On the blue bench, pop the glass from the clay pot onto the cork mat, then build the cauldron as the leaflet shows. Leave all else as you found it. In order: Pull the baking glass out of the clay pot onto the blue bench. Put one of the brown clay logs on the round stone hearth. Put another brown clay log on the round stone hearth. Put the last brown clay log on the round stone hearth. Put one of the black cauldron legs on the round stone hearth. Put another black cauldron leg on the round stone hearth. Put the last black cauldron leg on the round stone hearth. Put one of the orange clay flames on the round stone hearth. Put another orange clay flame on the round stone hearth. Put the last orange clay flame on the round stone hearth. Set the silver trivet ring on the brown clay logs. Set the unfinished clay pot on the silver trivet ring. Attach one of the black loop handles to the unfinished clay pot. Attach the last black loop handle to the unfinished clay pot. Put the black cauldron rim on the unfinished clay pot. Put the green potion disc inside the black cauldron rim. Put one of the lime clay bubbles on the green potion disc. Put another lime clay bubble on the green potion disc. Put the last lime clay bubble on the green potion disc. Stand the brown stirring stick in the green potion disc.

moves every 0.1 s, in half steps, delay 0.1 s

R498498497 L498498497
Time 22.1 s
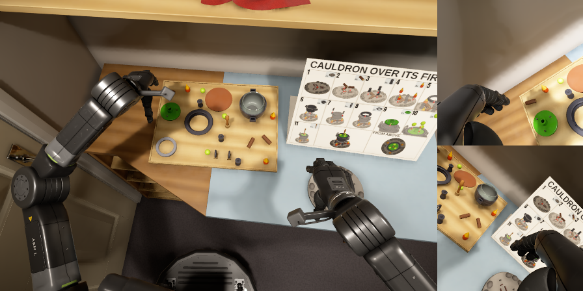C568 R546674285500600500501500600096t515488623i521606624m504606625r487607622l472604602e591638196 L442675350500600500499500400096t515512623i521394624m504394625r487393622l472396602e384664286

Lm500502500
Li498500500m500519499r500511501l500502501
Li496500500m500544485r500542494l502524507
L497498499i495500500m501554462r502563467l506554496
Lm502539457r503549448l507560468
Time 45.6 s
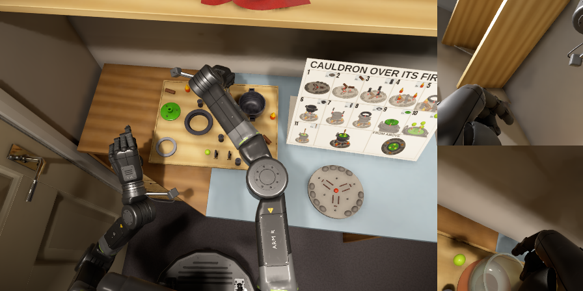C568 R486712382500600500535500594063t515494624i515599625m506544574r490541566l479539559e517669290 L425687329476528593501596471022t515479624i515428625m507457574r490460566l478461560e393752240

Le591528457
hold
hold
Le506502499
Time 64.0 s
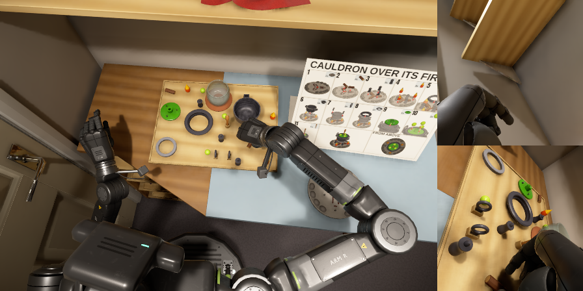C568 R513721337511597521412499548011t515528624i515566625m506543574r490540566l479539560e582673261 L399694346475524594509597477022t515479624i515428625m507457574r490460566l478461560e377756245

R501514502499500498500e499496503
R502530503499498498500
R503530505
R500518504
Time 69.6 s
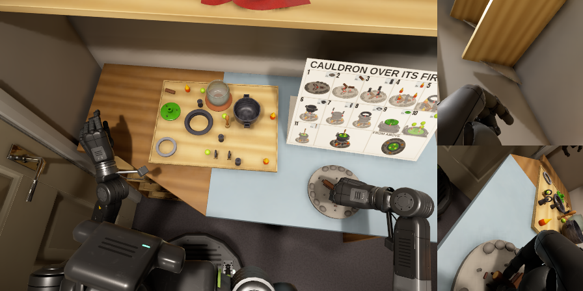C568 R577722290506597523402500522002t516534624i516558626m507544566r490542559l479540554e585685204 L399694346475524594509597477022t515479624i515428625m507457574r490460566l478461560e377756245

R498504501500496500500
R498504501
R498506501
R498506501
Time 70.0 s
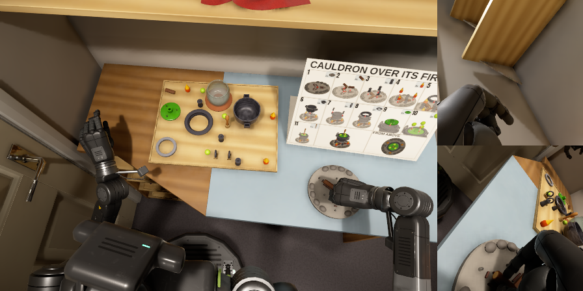C568 R577723290505597524402500519002t516534624i516558626m507544566r490542559l479540554e585685204 L399694346475524594509597477022t515479624i515428625m507457574r490460566l478461560e377756245

R498504501
R497504499e500508500
Rt500503499i500497499
Rt499500500i500499500
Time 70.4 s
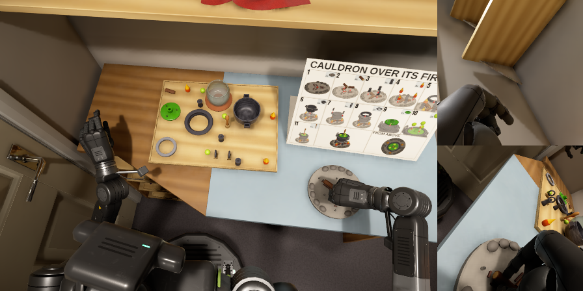C568 R577725290505597524402500519002t516534624i516558626m507544566r490542559l479540554e585686204 L399694346475524594509597477022t515479624i515428625m507457574r490460566l478461560e377756245

R498498501t500499500i500501500
Rt500498500i500502500
Rt501498500i500502500
Rt501497500i500503500
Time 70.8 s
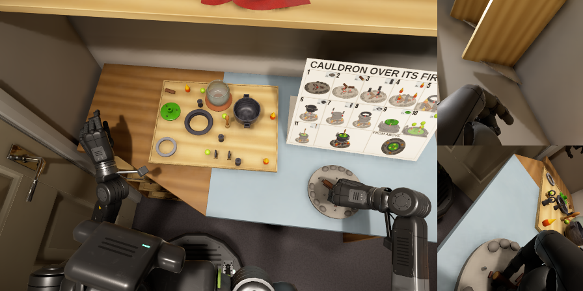C568 R577725290505597524402500519004t515533624i516560626m507544566r490542559l479540554e585686204 L399694346475524594509597477022t515479624i515428625m507457574r490460566l478461560e377756245

Rt500494500i499507500m500500502r500500502l500500502
Rt499495500
Rm500500502r500500502
Rm500500502r500500502l500500502
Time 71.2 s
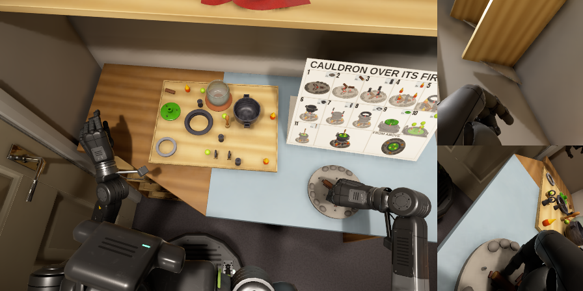C568 R577725290505597524402500519013t515527624i515566626m507544568r490542561l478540555e585686204 L399694346475524594509597477022t515479624i515428625m507457574r490460566l478461560e377756245

Rr500500502
Rm500500502r500500502l500500502
Rm499500502r500500502
Rm499500502l501500501
Rm500500502
Rm500500502r500499501l501499501
Rm500500502
R499488498m500500502r500499501
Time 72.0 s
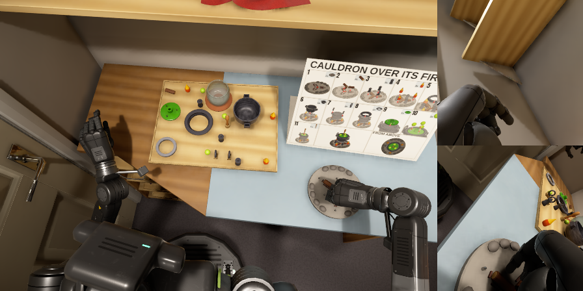C568 R577725290505597524402500519015t515526624i515567626m506544572r490541565l479540558e585686204 L399694346475524594509597477022t515479624i515428625m507457574r490460566l478461560e377756245

R497470495r500499501l500500501
R480462505500502500500
R450468529498510501500
R426476552499518503500t500502500i500498500
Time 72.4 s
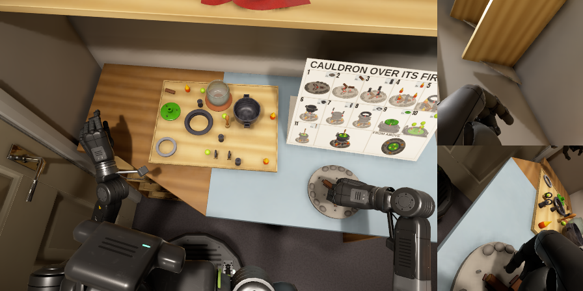C568 R576720290505597524402500520014t515526624i515567626m506544574r490540566l478539560e585686204 L399694346475524594509597478022t515479624i515428625m507457574r490460566l478461560e377756245

R412480564498522504500
R407480567498526504500
R406482568498528504500
R406482568500530504500
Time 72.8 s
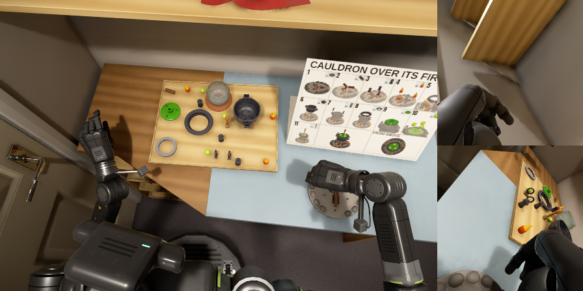C568 R557716304507598520407499537012t515528624i515566626m506544574r490540566l478539560e588681216 L399694346475524594509597477022t515479624i515428625m507457574r490460566l478461560e377756245

R407482570500532504500
R407482570499534505500
R407482570499534505500
R406482568500534504500
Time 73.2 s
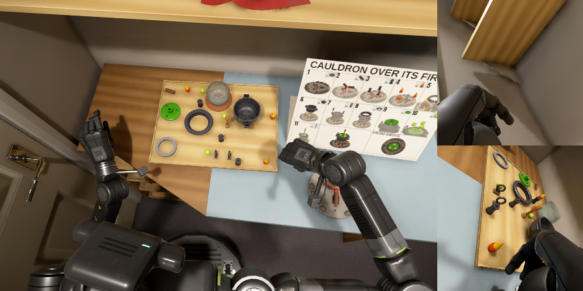C568 R540713317508598517417497555012t515528624i515566626m506544574r490540566l478539560e589678229 L399694346475524594509597477022t515479624i515428625m507457574r490460566l478461560e377756245

R406484568499536505500e485470606
R408484569499538505500e472464608
R408482569500538504500e459460614
R407482567499538505500
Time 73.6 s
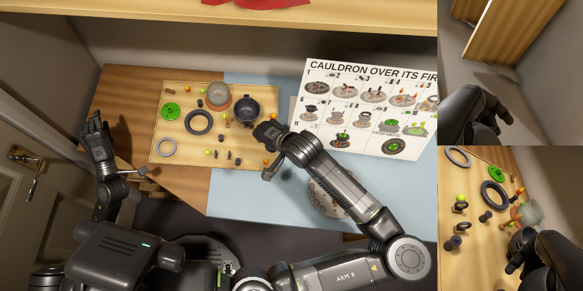C568 R518709334508599513437496577012t515528624i515566626m506544574r490540566l478539560e583670258 L399694346475524594509597477022t515479624i515428625m507457574r490460566l478461560e377756245

R407482570499538505500
R407482570499540505500
R407484567500540504500
R406482568500538504500
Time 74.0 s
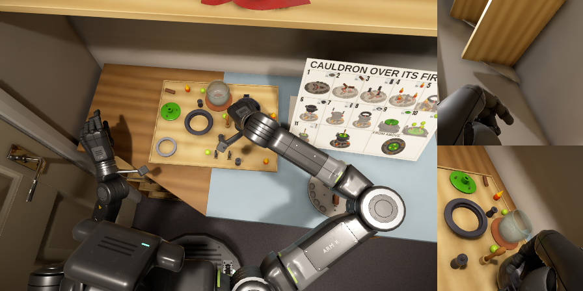C568 R501707347507599509457495590012t515528624i515566626m506544574r490540566l478539560e573665276 L399694346475524594509597477022t515479624i515428625m507457574r490460566l478461560e377756245

R407482567499538505500e399470586
R409484566498536504500e390472577
R409486566499536503500e383482570
R407494567500536504500e376490562
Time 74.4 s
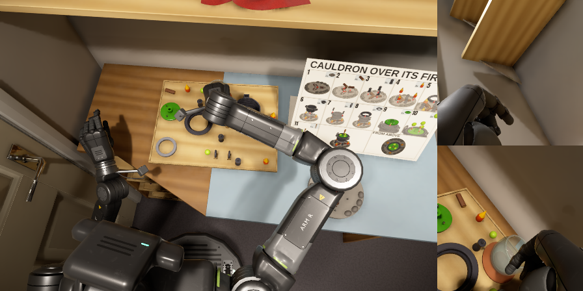C568 R479703363506600504487496599012t515528624i515566626m506544574r490540566l478539560e545658298 L398694346475524594509597477022t515479624i515428625m507457574r490460566l478461560e377756245

R408498569499534505500e372494551
R410502568498532504500
R409508566499530503500
R418520561500528504500
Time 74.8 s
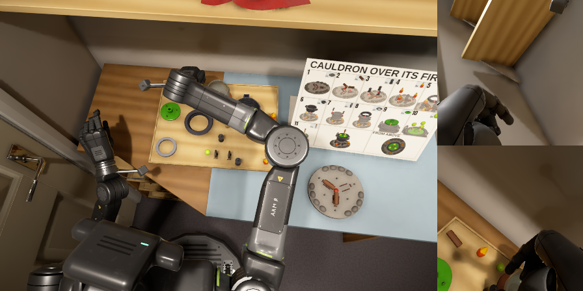C568 R462703376503600501509498600012t515528624i515566626m506544574r490540566l478539560e524658306 L398694346475524594509597477022t515479624i515428625m507457574r490460566l478461560e377756245

R426534556500524504500
R437542548501522502500
R454552533501518502500
R471556521501514502500
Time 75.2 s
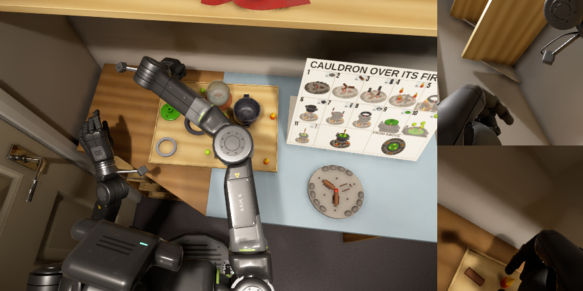C568 R445710389501600500527500596012t515528624i515566626m506544574r490540566l478539560e495665309 L398694346475524594509597477022t515479624i515428625m507457574r490460566l478461560e377756245

R491546512501510502500
R499530505503506501500
R503514501
hold
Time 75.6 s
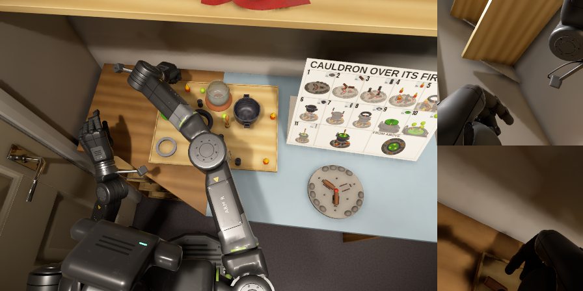C568 R441720392500600500535500594012t515528624i515566626m506544574r490540566l478539560e484672307 L398694346475524594509597477022t515479624i515428625m507457574r490460566l478461560e377756245

R502498496500500500500
hold
R503500498
R505516497500502500500
R507528496
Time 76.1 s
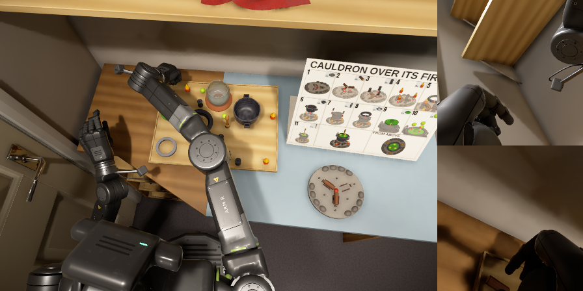C568 R441721392500600500535500594012t515528624i515566626m506544574r490540566l478539560e484672307 L398694346475524594509597477022t515479624i515428625m507457574r490460566l478461560e377756245

R506528494500502500500
R504518495
R501508497
hold
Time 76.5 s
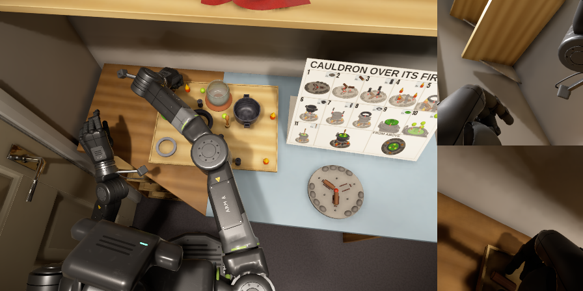C568 R442727392500600500536500593012t515528624i515566626m506544574r490540566l478539560e485675308 L398694346475524594509597477022t515479624i515428625m507457574r490460566l478461560e377756245

hold
Rt500503500i500495500
Rt500505500i501494500
R503500498i501493500
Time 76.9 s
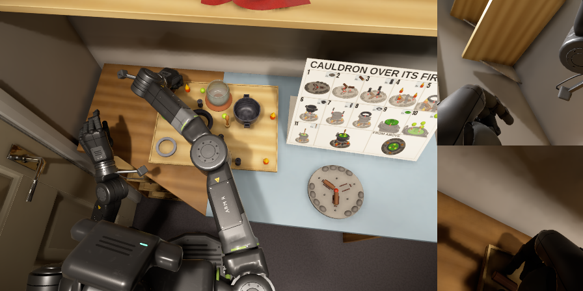C568 R441727392500600500536500593011t515529624i515565626m506544574r490540566l478539560e484675308 L398694346475524594509597477022t515479624i515428625m507457574r490460566l478461560e377756245

R502500496498500501500t500505500i501492499
Rt500504500i501492499
Rt500501500i501495500
Rt500504498i501494498r500500499l500500499
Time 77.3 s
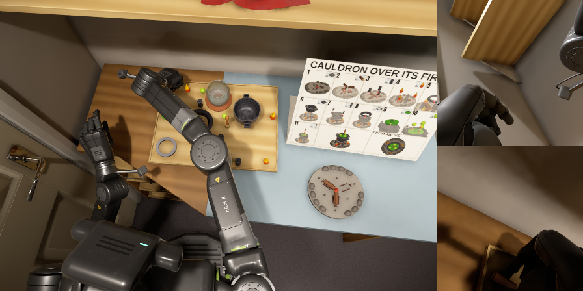C568 R442727392500600500536500593003t515533625i516559626m506544574r490540566l478539560e484675308 L398694346475524594509597477022t515479624i515428625m507457574r490460566l478461560e377756245

Rt501509497i502490496m500500497r500500497l500500497
Rt501513496i501488495l501500497
Rm500500497r500500497
Rm500500497r500500497l501501498
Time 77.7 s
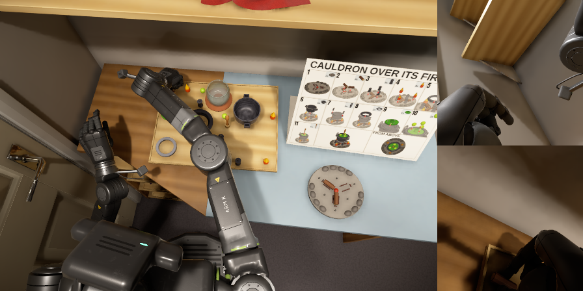C568 R442727392500600500536500593002t515534624i516557626m506544572r490540564l478539557e484675308 L398694346475524594509597477022t515479624i515428625m507457574r490460566l478461560e377756245

Ri502489496m500500497l501501498
Rm500500497r500500497l500500498
R502498499m500500497l500500498
R503488498t502512496m500500497r500501497l500500498
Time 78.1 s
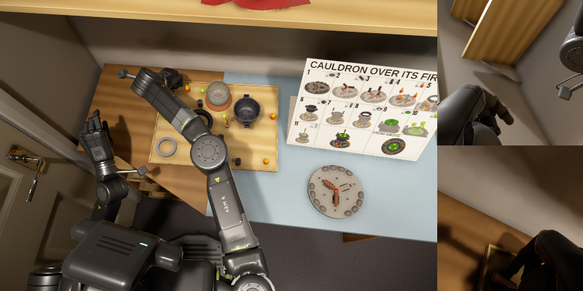C568 R442727392500600500536500593002t515534624i516557626m506544568r490540560l479540555e484675307 L398694346475524594509597477022t515479624i515428625m507457574r490460566l478461560e377756245

R504470495
R516440491500498500500m500500497r500501498l500501498
R530420480500494500500
R556420465500492500500
